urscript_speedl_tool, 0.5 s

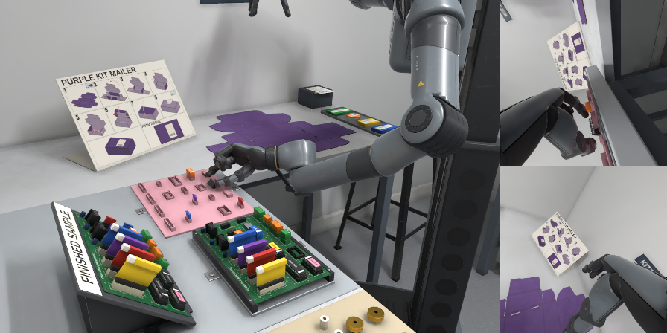R 64 103 1462, 0 100 0, -96 0 28, 96, tips 17 -13 122, 29 106 123, 6 107 125, -18 107 121. L -87 457 971, -84 33 -43, 51 19 -84, 24, tips 17 -19 124, 26 -74 125, 6 -44 75, -13 -40 67. Base. Camera 1342, 0 41 91, 100 0 0

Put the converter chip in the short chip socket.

speedl(in_tool([0.000, 0.000, 0.000, 0.00, 0.00, 0.00]), a=5) # right
rq_move(0) # right
set_thumb([0.000, 0.000, 0.000]) # right
set_index([0.000, 0.000, 0.000]) # right
set_middle([0.000, 0.000, 0.000]) # right
set_ring([0.000, 0.000, 0.000]) # right
speedl(in_tool([0.013, 0.002, 0.007, 0.00, 0.00, 0.00]), a=5) # left
rq_move(193) # left
set_thumb([0.000, 0.000, 0.000]) # left
set_index([0.000, 0.000, 0.000]) # left
set_middle([0.000, 0.000, 0.000]) # left
set_ring([0.000, 0.000, 0.000]) # left
set_base([0.000, 0.000, 0.000])
